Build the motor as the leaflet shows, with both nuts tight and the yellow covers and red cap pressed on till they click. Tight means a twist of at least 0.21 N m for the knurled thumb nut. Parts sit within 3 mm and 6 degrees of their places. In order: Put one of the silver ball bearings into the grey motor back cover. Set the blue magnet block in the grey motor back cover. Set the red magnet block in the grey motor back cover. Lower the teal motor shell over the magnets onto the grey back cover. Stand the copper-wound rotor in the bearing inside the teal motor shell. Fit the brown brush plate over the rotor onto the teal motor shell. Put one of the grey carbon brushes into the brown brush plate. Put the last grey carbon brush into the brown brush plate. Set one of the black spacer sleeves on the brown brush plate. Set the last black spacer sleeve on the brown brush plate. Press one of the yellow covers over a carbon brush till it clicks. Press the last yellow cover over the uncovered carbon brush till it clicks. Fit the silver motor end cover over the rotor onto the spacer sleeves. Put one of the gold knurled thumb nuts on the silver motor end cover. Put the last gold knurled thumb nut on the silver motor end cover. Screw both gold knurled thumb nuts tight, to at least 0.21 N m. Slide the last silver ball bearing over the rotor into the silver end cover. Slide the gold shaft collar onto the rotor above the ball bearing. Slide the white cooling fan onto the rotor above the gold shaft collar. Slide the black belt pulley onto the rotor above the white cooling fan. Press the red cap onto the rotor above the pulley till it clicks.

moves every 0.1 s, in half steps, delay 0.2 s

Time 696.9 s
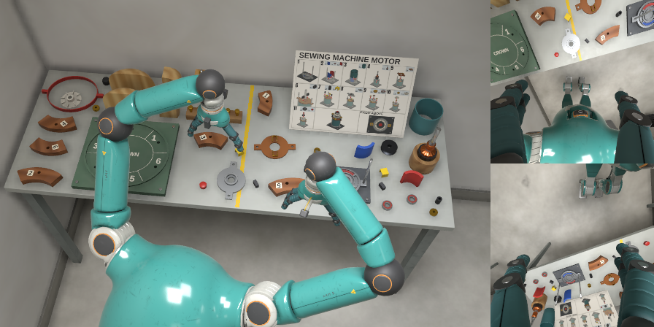C559 R539835413500600500409500541126t500425646i512574647m488574647e577812360 L473818464500600499591499460126t500575645i512426647m488426647e408796459

hold
R500496500 L500494500
R499484498e499484496 L499482498e498482494
R499468496502500499500e496466495 L499468496502500499500e495464491
R497454497e496456493 L499454496e496454489
R497446499e494454500 L497446499e503454489
R500444500e494452500 L499444498e504454488
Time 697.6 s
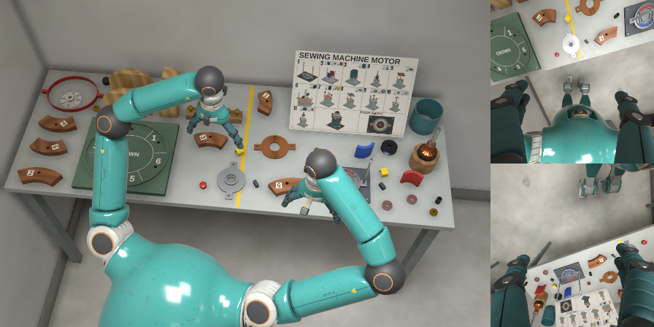C559 R539828413500600500409500541126t500425646i512574647m488574647e576806359 L473811463501600500591499460126t500575645i512426647m488426647e408789457

R500452500502500499500e495454497 L501452497502500499500e501454489
R499456498e496456493 L499456498e499456490
R499456498e494456496 L499456498e499458490
R499458498e496458495 L499458498e499458490
R500460500e496458495 L500460500e499458490
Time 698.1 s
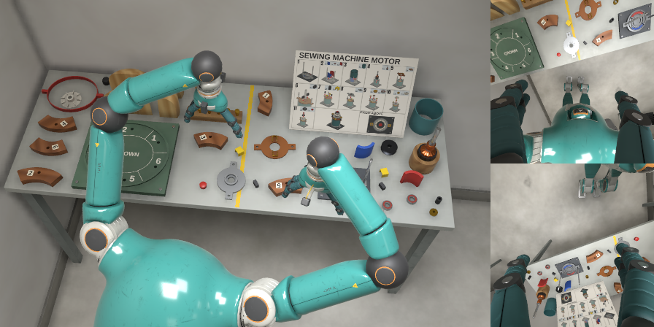C559 R539815412501600501409500541126t500425646i512574647m488574647e575795358 L472798463501600501591499460126t500575645i512426647m488426647e408779455

R500458500e494456496 L500458500e500456487
R500462500e494460496 L500462500e502458487
R503470501e495464497 L503470503e502464487
R504482505498500501500e494466494 L504484507498500501500e501468489
R503498509496500501500e497480497 L505502509496500501500e501486496
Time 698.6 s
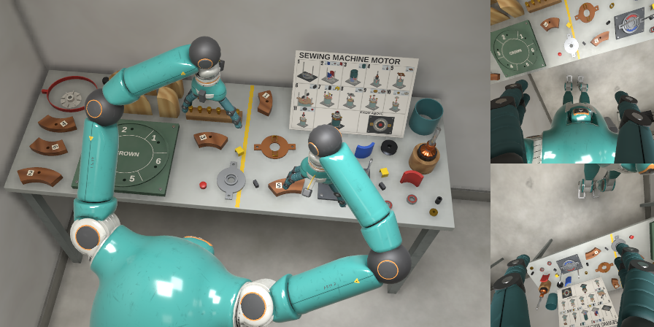C559 R539804412501600501409500541126t500425646i512574647m488574647e573784357 L472787462501600501592499460126t500575645i512426647m488426647e409767451

R503506508e499496503 L503508508
hold
hold
hold
E500501
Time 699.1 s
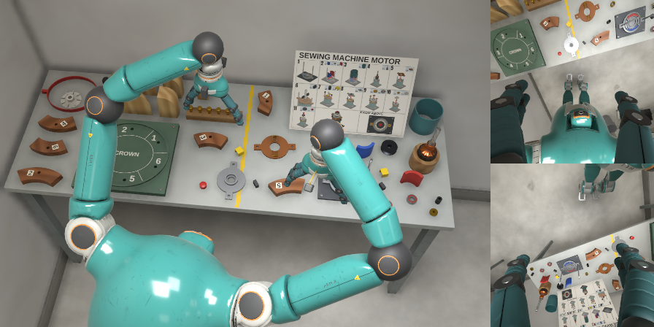C559 R540804414500600499409500541126t500425646i512574647m488574647e573780357 L473787464500600499592499460126t500575645i512426647m488426647e409764451

L500498500 E497514
E491540
E485568
E482584
E483578
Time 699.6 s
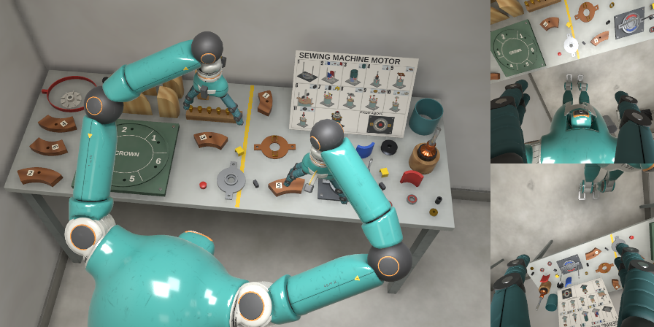C559 R539803413500600499409500541126t500425646i512574647m488574647e573780357 L473787464500600499592499460126t500575645i512426647m488426647e409764450

E489552
hold
hold
hold
hold
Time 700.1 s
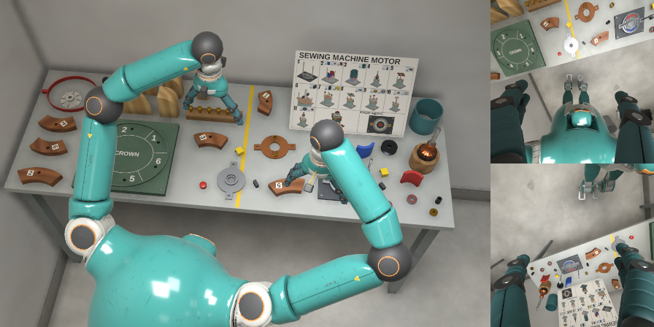C559 R539803413500600499409500541126t500425646i512574647m488574647e573780357 L473787464500600499592499460126t500575645i512426647m488426647e409764450

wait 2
E502500
E518497
E547491
E581485
E608480
E621477
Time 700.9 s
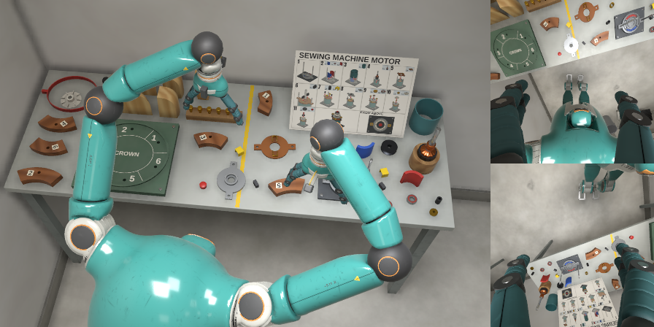C559 R539803413500600500409500541126t500425646i512574647m488574647e573780357 L473787464500600499592499460126t500575645i512426647m488426647e409764450

E615478
E592483
E557489
hold
hold
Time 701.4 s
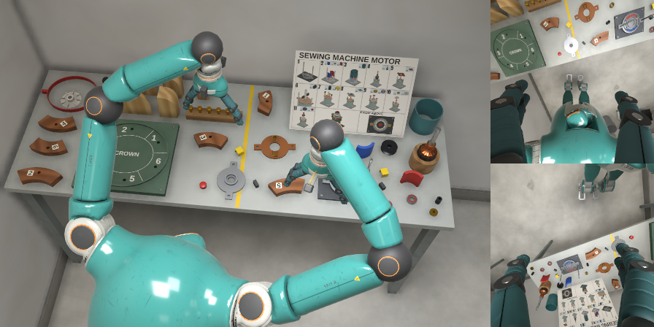C559 R539803413500600500409500541126t500425646i512574647m488574647e573780357 L473787464500600499592499460126t500575645i512426647m488426647e409764450

hold
hold
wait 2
E498501
E482504
E453509
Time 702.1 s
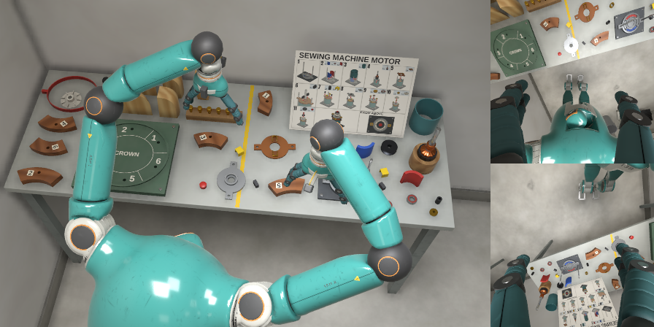C559 R539803413500600500409500541126t500425646i512574647m488574647e573780357 L473787464500600499592499460126t500575645i512426647m488426647e409764450

E419515
E392520
E379523
E385522
E408517
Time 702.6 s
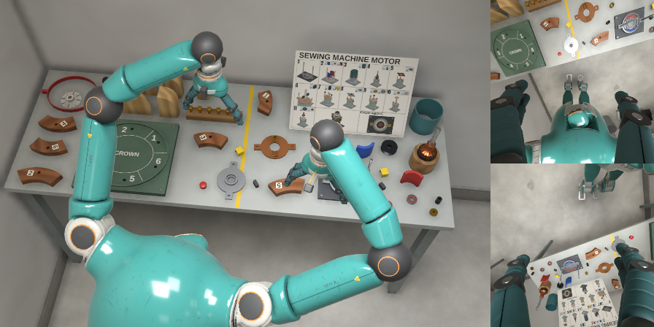C559 R539803413500600500409500541126t500425646i512574647m488574647e573780357 L473787464500600499592499460126t500575645i512426647m488426647e409764450

E443511
hold
hold
hold
hold
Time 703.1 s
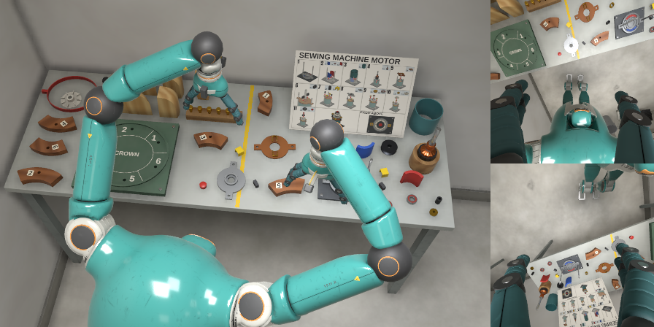C559 R539803413500600500409500541126t500425646i512574647m488574647e573780357 L473787464500600499592499460126t500575645i512426647m488426647e409764450

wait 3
B501499501
B502496502
B504492503
B506489504
B507487505
B508484506
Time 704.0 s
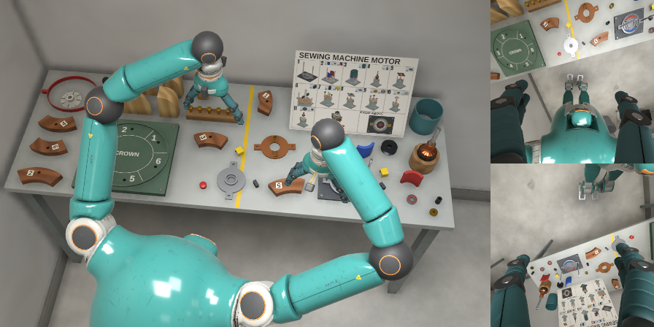C559 R541803414500600500408500540126t500425646i512574647m488574647e576780358 L474787464501600499592499460126t500575645i512426647m488426647e412764450

B510482508
B512479509
B513477510
B514474511
B515472512
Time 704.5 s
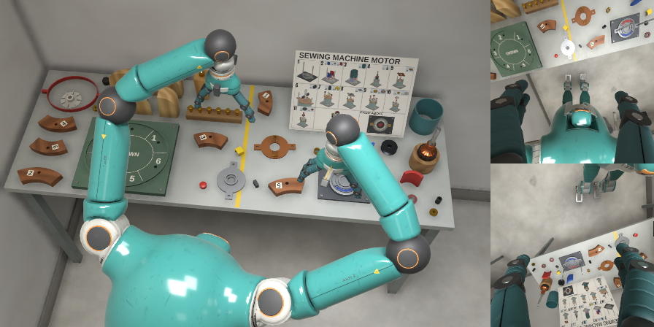C559 R551803418500600500407500538126t500425646i512574647m488574647e588780363 L483787466501600499593499463126t500575645i512426647m488426647e421764450

B517470512
B518468513
B518466514
B519465515
B520464515
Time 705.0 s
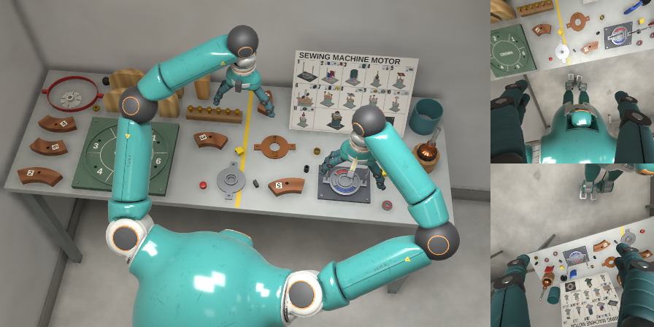C559 R565803424500600500406500534126t500425646i512574647m488574647e602780370 L495787469501600499594499467126t500575645i512426647m488426647e432764451

B521463515
B521462516
B521462516
B522461516
B522460516
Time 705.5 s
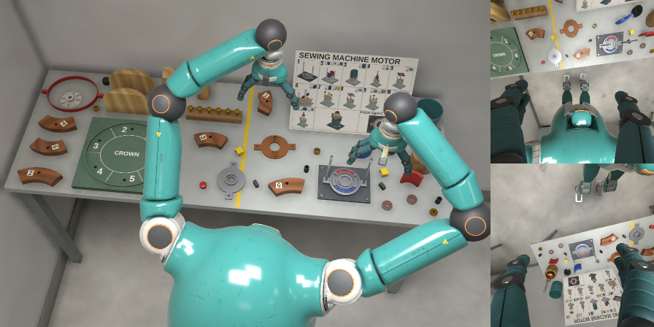C559 R585803434500600500404500528126t500425646i512574647m488574647e628780384 L513787475501600499596499473126t500575645i512426647m488426647e453764452

B522461516
B521462516
B521462516
B521463516
B520464515
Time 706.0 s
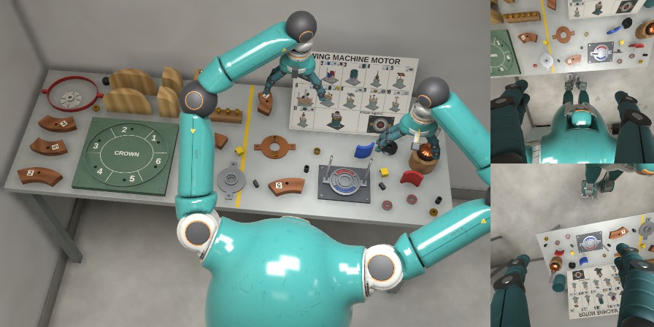C559 R603803444500600500403500522126t500425646i512574647m488574647e646780395 L528787480501600499598499478126t500575645i512426647m488426647e468764455

B519465514
B518467514
B518469513
B517470513
B516471512
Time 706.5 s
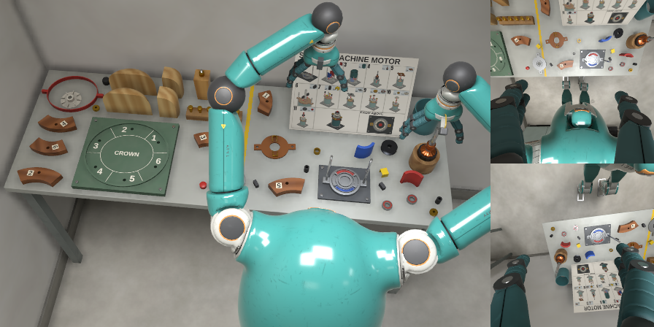C559 R622803456500600500401500516126t500425646i512574647m488574647e670780411 L544787488501600499599499485126t500575645i512426647m488426647e487764459

B514474511
B513476510
B511479509
B510481508
B509484507
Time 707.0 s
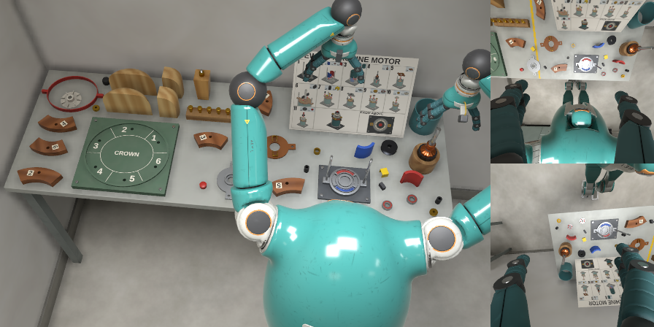C559 R633803464500600500401500512126t500425646i512574647m488574647e681780420 L555787493501600499599499488126t500575645i512426647m488426647e497764461

B507487505
B506489504
B504492503
B502496502
hold
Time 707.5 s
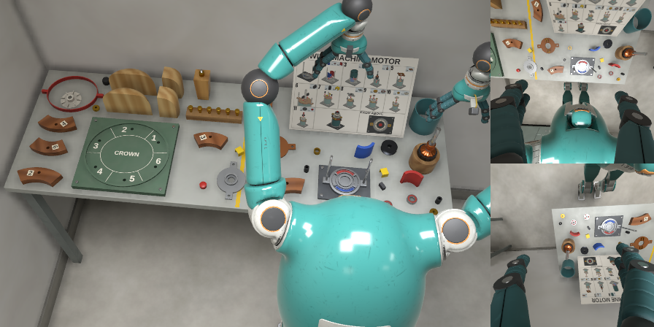C559 R640803469500600500400500510126t500425646i512574647m488574647e689780426 L561787496501600499600499491126t500575645i512426647m488426647e504764463

hold
hold
hold
hold
hold
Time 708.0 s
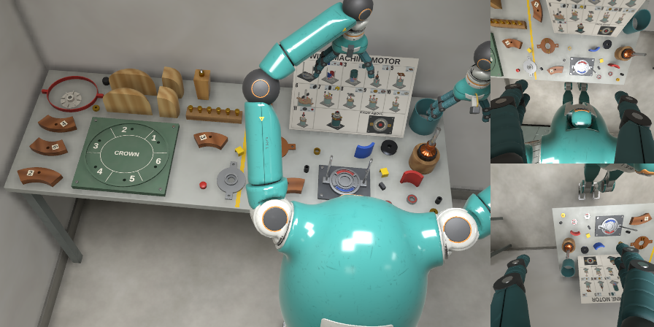C559 R640803470500600500400500510126t500425646i512574647m488574647e690780427 L561787497501600500600499491126t500575645i512426647m488426647e505764463

hold
hold
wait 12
R494520499500496500500t500505500i500495500m500495500 L488518503t500495500i500505500m500505500e480502498
R488544495500492500500t500512500i500488500m500488500 L472540507t500488500i500512500m500512500e457504496
R483560493500490500500i500489500m500489500 L455562510t500488500i500512500m500512500e438516502
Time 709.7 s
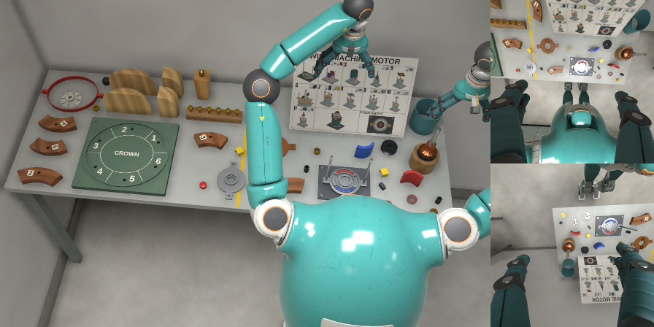C559 R640805470500600500400500508126t500426646i512572647m488572647e690780427 L560788497501600500600499491126t500574646i512427647m488427647e504764463

R481568494500488500500t500510499i500490499m500490499 L443578513t500490500i500511500m500511500e426528505
R481572494500486500500t500507500i500489500m500489500 L439586514t500493500i500511500m500511500
R481574494500484500500t500506500i500489500m500489500 L437590516t500495500i500511500m500511500
R481572494500484500500t500506500i500488500m500488500 L439588514t500495500i500511500m500511500
R481572494500482500500t500506500i500489498m500489498 L439588514t500494500i500511500m500511500
